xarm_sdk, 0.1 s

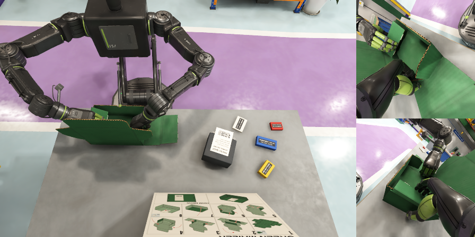R 517 -100 855, 1 13 -99, 7 99 13, 67, tips 15 10 125, 20 92 125, 4 91 125, -13 87 121, -28 88 109. L 557 115 824, 33 8 -94, 16 98 14, 0, tips 16 -37 125, 21 -50 125, 4 -49 124, -13 -48 122, -27 -48 108. Base. Camera 922 244 1657, -46 3 -89, 5 100 2
right.set_servo_cartesian([517.3, -100.2, 855.2, 172.2, 0.1, 175.8])
right.set_gripper_position(591)
right.move_thumb(14.7, 9.7, 124.7)
right.move_index(20.2, 91.8, 125.0)
right.move_middle(3.6, 91.1, 124.7)
right.move_ring(-12.6, 87.2, 121.4)
right.move_little(-28.0, 87.6, 109.5)
left.set_servo_cartesian([556.9, 114.8, 823.8, 171.3, 18.2, 168.1])
left.set_gripper_position(0)
left.move_thumb(16.0, -37.2, 124.6)
left.move_index(20.7, -49.6, 125.4)
left.move_middle(3.8, -49.4, 124.0)
left.move_ring(-13.1, -48.2, 121.6)
left.move_little(-27.4, -48.5, 108.4)
base.move(0.0, 0.0, 0.0)

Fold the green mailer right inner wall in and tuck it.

right.set_servo_cartesian([514.7, -103.8, 855.1, 172.2, 0.0, 173.8])
right.set_gripper_position(679)
right.move_thumb(14.7, 3.7, 123.7)
right.move_index(21.2, 94.4, 125.0)
right.move_middle(3.7, 96.3, 124.7)
right.move_ring(-12.6, 90.7, 121.4)
right.move_little(-27.0, 90.6, 108.5)
left.set_servo_cartesian([557.1, 115.0, 821.7, 171.2, 18.0, 168.1])
left.move_thumb(14.0, -63.4, 112.8)
left.move_index(19.3, -34.1, 118.9)
left.move_middle(4.0, -44.3, 121.0)
left.move_ring(-12.4, -45.4, 120.1)
base.move(-0.1, 0.1, 0.0)
